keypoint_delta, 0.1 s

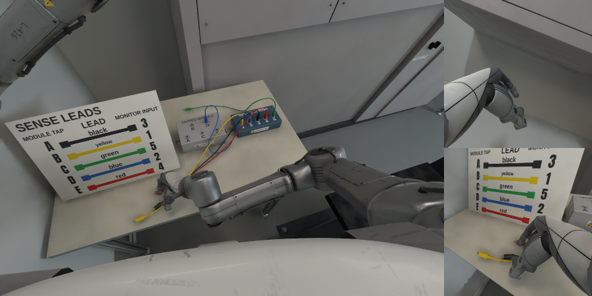R -206 660 206, -48 81 -34, -46 10 88, 16, tips 16 27 122, 18 70 123, 7 47 80, -11 44 71. L -323 147 546, -55 70 45, -8 49 -87, 13, tips 16 -30 122, 18 -71 124, 6 -47 80, -11 -44 71. Base. Head -7 58. Camera 696, 0 85 53, 100 0 0

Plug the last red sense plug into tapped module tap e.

R503502513496501508500498501t500501500i500499500m499500500r500500501 L500500500499502496500498504t500501500i500500500m500500500r500499500 B500500500 E500500
